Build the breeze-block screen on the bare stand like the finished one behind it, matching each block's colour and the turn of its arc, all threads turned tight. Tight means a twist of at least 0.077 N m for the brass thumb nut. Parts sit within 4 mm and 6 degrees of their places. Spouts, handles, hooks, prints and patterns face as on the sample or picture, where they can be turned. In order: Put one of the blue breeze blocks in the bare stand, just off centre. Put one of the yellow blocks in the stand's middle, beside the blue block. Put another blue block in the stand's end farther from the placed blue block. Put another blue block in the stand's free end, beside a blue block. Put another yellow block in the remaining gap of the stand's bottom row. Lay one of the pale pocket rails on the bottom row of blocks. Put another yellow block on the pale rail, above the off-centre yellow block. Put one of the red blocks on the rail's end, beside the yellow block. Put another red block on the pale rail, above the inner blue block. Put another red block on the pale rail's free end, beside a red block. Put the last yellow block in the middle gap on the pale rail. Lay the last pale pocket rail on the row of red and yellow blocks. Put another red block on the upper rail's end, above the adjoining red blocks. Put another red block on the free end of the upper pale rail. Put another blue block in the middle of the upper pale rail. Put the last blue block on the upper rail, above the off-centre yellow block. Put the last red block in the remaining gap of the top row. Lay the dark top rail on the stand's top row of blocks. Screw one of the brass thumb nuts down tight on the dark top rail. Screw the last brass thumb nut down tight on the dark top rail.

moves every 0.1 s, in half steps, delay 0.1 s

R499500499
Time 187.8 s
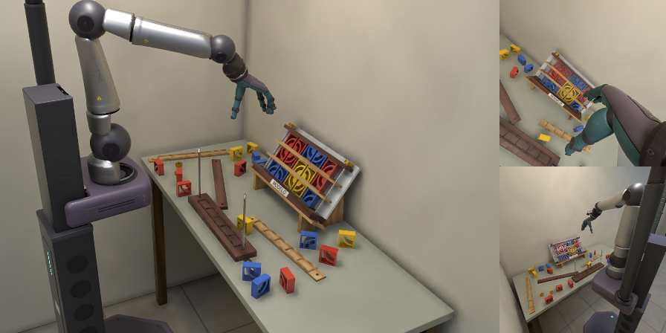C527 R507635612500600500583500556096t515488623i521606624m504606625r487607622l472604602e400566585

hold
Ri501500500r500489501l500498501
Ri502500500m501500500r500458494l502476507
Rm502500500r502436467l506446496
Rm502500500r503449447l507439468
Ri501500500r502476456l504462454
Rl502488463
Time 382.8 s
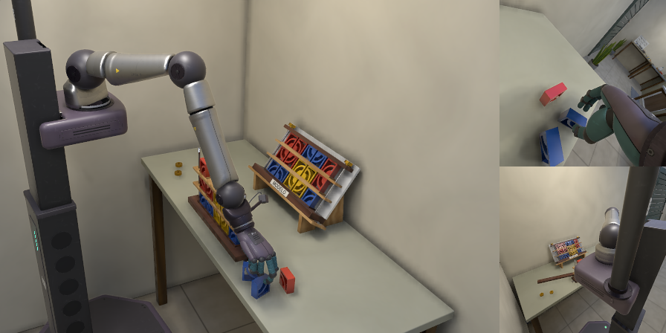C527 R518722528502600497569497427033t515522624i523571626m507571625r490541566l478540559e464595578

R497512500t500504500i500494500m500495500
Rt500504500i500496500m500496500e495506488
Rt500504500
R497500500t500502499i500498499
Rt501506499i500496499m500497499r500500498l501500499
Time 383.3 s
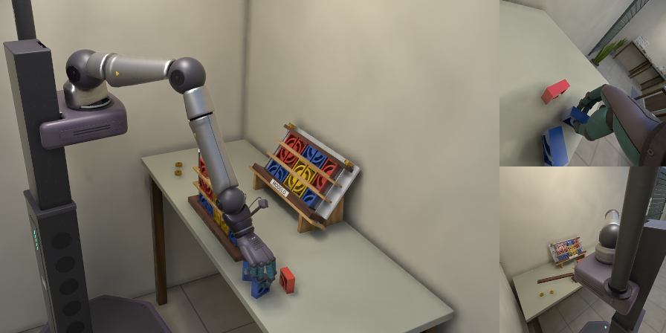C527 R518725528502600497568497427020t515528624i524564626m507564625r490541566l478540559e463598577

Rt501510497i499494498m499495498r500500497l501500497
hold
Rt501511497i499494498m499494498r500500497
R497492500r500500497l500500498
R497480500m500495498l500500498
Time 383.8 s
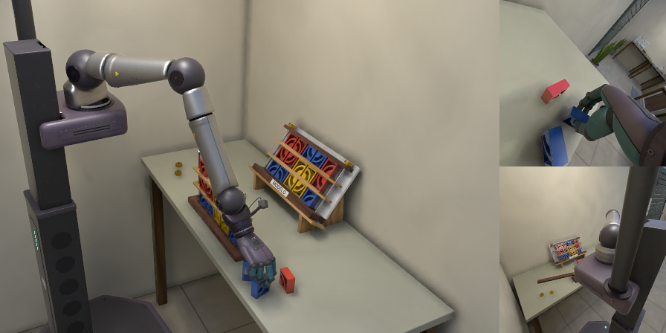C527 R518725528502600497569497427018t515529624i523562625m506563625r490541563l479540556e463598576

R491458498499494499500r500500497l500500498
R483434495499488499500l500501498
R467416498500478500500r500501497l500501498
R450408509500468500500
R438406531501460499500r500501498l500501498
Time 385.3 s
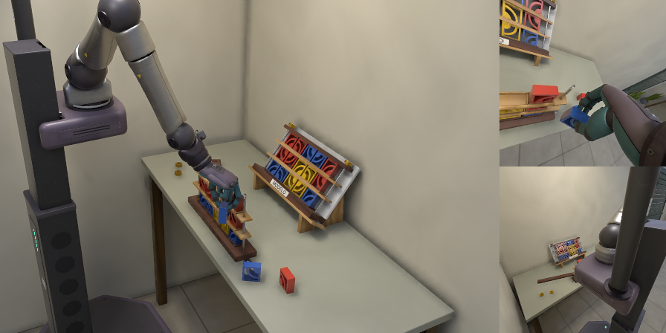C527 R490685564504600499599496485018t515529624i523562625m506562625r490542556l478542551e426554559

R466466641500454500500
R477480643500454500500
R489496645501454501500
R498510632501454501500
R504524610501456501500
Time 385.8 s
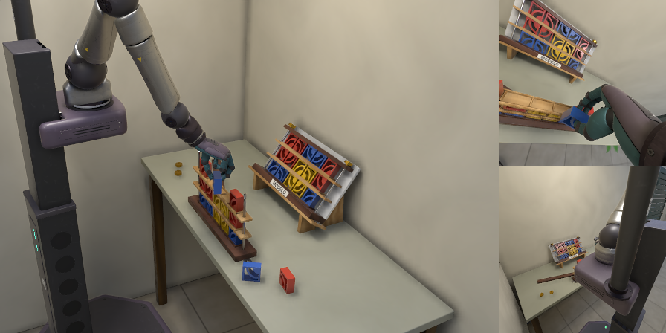C527 R484678593504600500598496518018t515529624i523562625m506562625r490542556l478542551e426547566

R505528579501462499500
R503528548501468499500
R500520524501476499500
R501512508
hold
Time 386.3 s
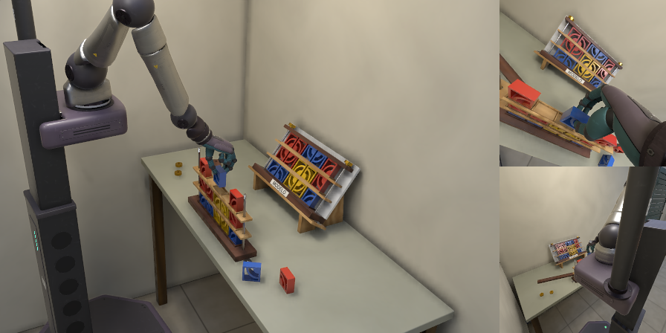C527 R485684609504600501590496544018t515529624i523562625m506562625r490542556l478542551e434554566

R499502501500498500500
R497500500
hold
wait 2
R497508500503500497500
R496518502502502494500
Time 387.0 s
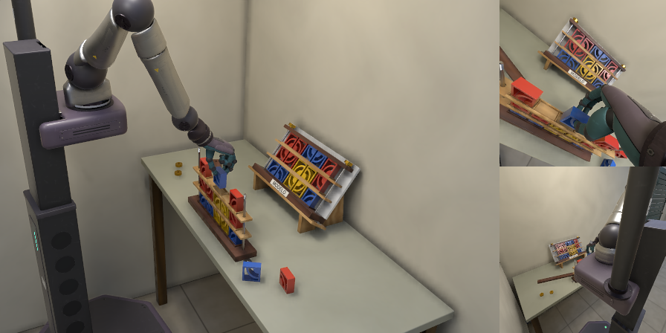C527 R485684609503600502589496546018t515529624i523562625m506562625r490542556l478542551e434555564

R496526502e513532482
R497524500e515528489
R497518500500500497500t500511497i499495499r500501499
R499510499t500508498i500496499m500496499r500501500
R499506501t500503500i500499500m500499500
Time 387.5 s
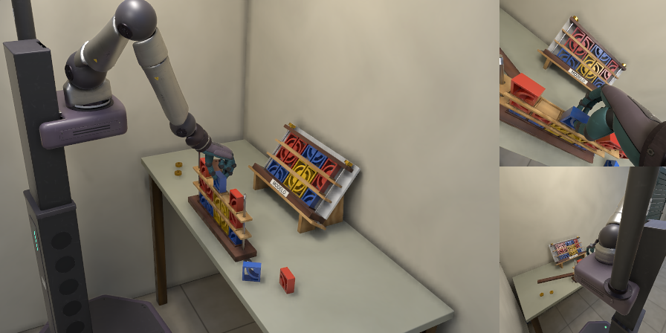C527 R485689609506600503589493546018t515529624i523562625m506562625r490542556l478542551e436560561

Rt500499500i500501500m500501500r500499500
Rt500497500i500503500m500503500
R497500500t501495500i500505500m500505500
Rt501493500i500508500m500508500r500500503l500500503
Rt500496500m500506500r500499504l500499503
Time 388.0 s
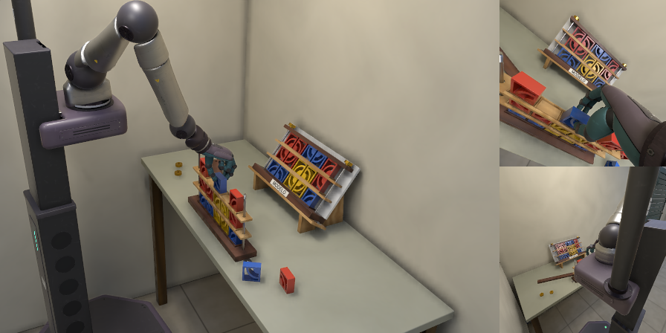C527 R485690610507600503589493546024t515526624i524565625m506566625r490542556l478542551e436561561

Rt500498500r500499508l501498506
hold
R497494500l500500503
R497484500r500500502l500500502
R500468500r500500502
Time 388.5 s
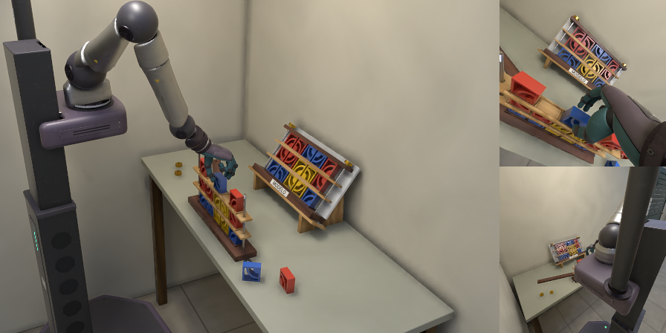C527 R485690609507600503589493546035t515522624i524572625m506572625r490541564l479540557e436561561

R501456501500502500500
R509452502500508500500l501500501
R517456502499516499500
R533468502497526500500
R547480501496536499500
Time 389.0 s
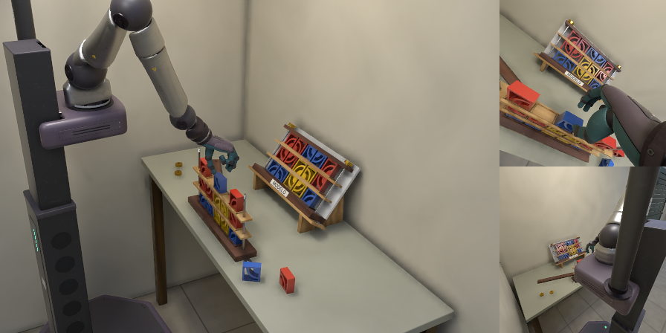C527 R486682609507600502590493542035t515522624i524572625m506572625r490541566l479540559e433553565

R562494502494544500500
R572510503496546499500
R578530502494548500500
R579548501494548500500
R575560500493548499500
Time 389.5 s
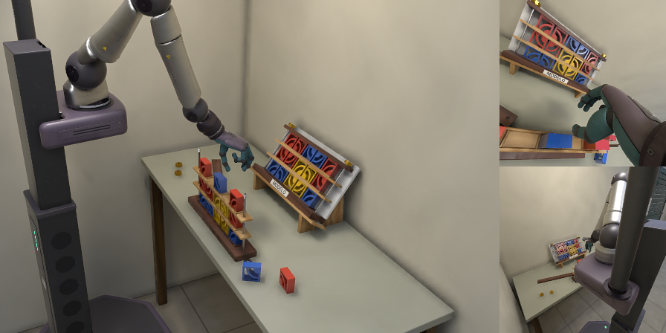C527 R499682609506600498599494515035t515522624i524572625m506572625r490541566l479540559e443550584

R568566502493548499500
R560568502494548500500e567564599
R552566501494548500500e557566599
R545562500493548502500e547564598
R540556500493548502500e537560600
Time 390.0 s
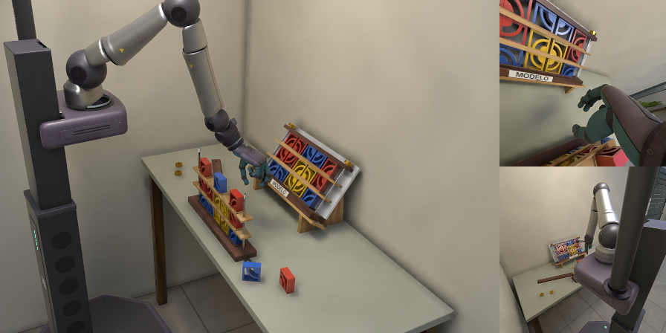C527 R514695609504600492598495480035t515522624i524572625m506572625r490541566l479540559e459561605

R531544501495546503500e527552593
R523532501496542502500
R513520501497534500500
R504512501497526500500
R500504500499516501500
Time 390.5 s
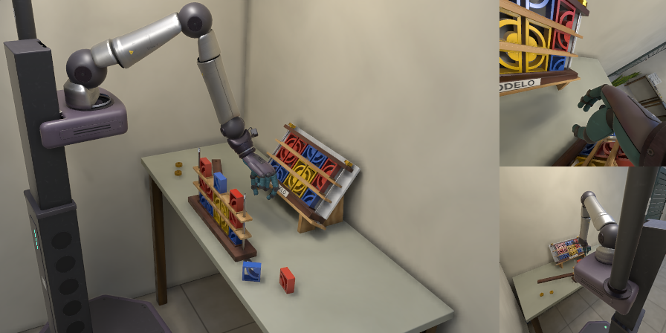C527 R520704609499599488587495451035t515522624i524572625m506572625r490541566l479540559e465571622

hold
hold
hold
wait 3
R500498497
hold
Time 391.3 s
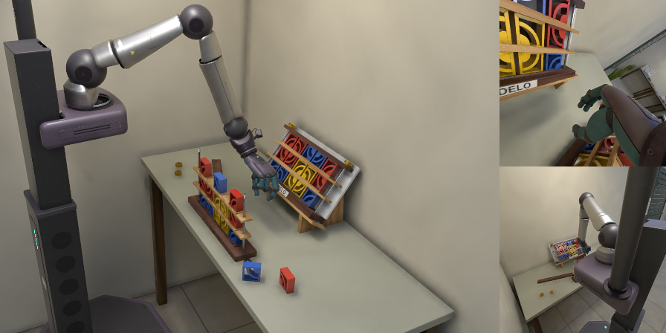C527 R521705609497599488583495445035t515522624i524572625m506572625r490541566l479540559e465572624

hold
hold
hold
B498496500
B494486500
B489471500
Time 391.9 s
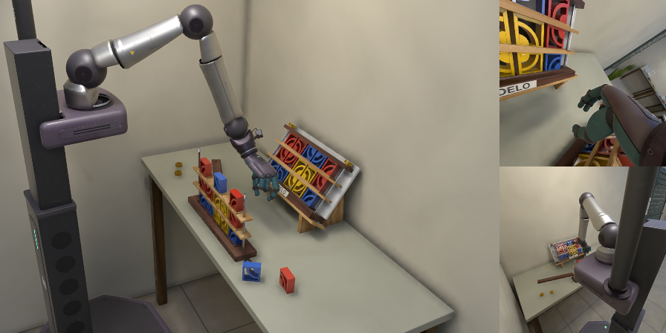C527 R521705609498599488583495445035t515522624i524572625m506572625r490541566l479540559e465572624

R499500492 B483457500
B479448500
B478445500
B480448500
B483456500
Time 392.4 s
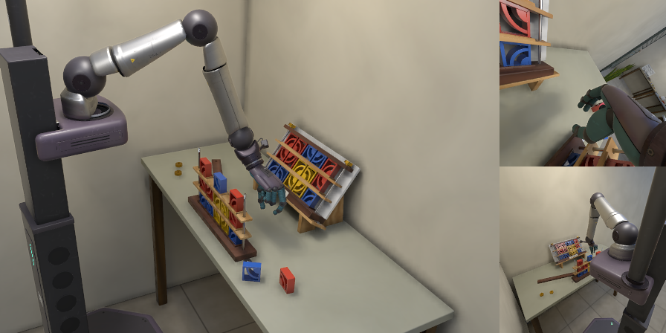C527 R526705585498599488583495445035t515522624i524572625m506572625r490541566l479540559e470572601

B487469500
B493484500
hold
hold
hold
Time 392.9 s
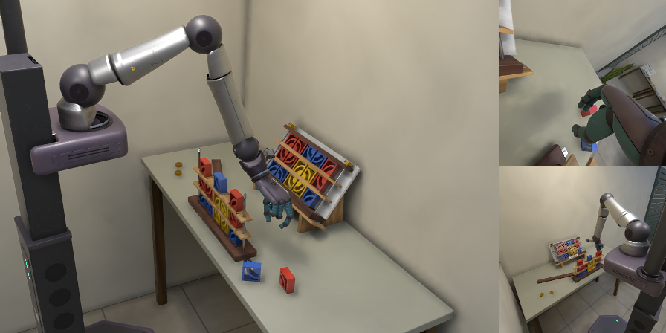C527 R529705571497599488583495445035t515522624i524572625m506572625r490541566l479540559e473572587

hold
hold
hold
hold
hold
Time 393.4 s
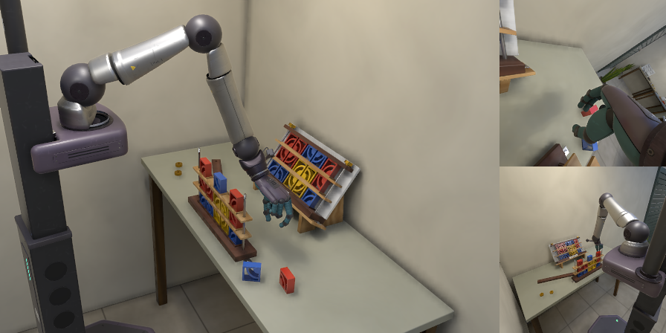C527 R529705571497599488583495445035t515522624i524572625m506572625r490541566l479540559e473572587

R497498497500504500500
R497498492500510500500
R493498483497520500500
R490500475496530502500
R485500465497540503500
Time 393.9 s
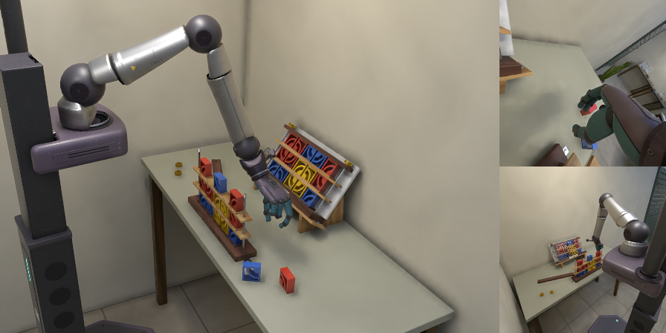C527 R529705570497599487581495441035t515522624i524572625m506572625r490541566l479540559e474572587

R482500457497546503500
R480500450497548503500
R477502445496548504500
R475504441498548506500
R472508438498548506500
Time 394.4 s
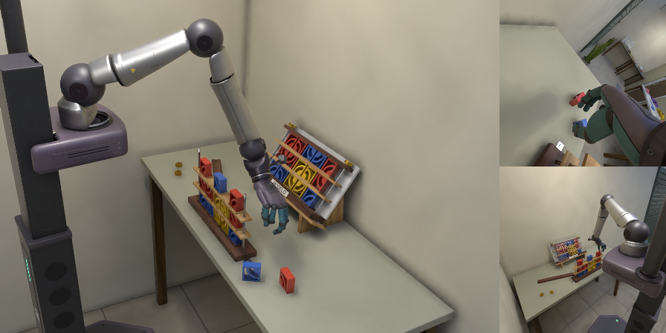C527 R525705562491599487559495419035t515522624i524572625m506572625r490541566l479540559e475575583

R469512438499550504500
R468516440499550504500
R466522445500550506500
R463526451500548506500
R462536458500548506500
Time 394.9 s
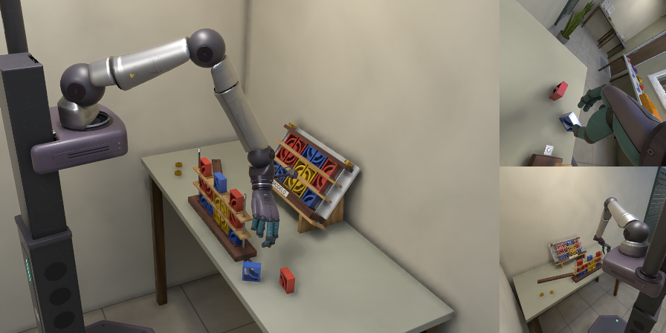C527 R519708549483598491527496404035t515522624i524572625m506572625r490541566l479540559e477579574

R464540465499546504500
R472544478499538504500
R481542486500530503500
R490530494500518503500
R496516496
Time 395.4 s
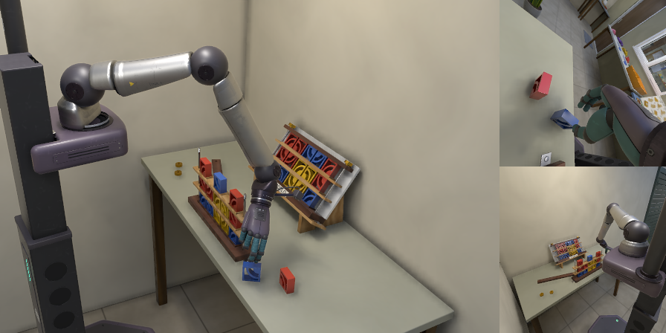C527 R512716543478597497497496400035t515522624i524572625m506572625r490541566l479540559e479589568

hold
R497500500
R497500500
hold
hold
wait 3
